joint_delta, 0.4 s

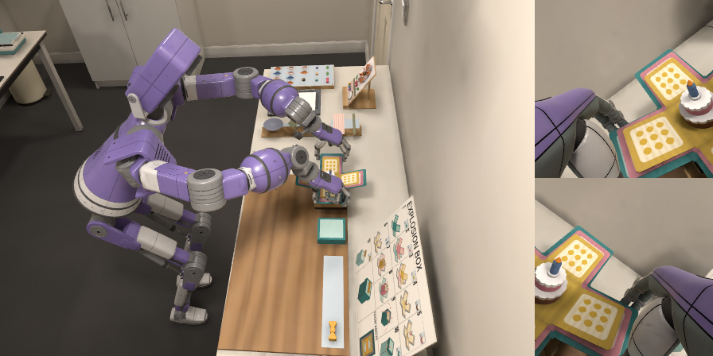R joints -38 141 62 87 72 -56 62, 661 -200 109, -1 -3 -100, 100 -9 0, 72, tips 16 3 124, 24 91 125, 6 90 125, -10 41 61. L joints 119 15 -80 71 53 -74 53, 679 3 110, 0 2 -100, -100 8 0, 72, tips 15 -3 124, 24 -92 125, 6 -89 125, -10 -41 64. Torso joints 330. Base. Camera 597 -1232 1269, -8 70 -71, 100 2 -10

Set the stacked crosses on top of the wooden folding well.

R484504493497486518508486t500501500i500497500m500501500r500499500 L483504495506485510510497t500498500i500502500m500500500r500500500 B500500500
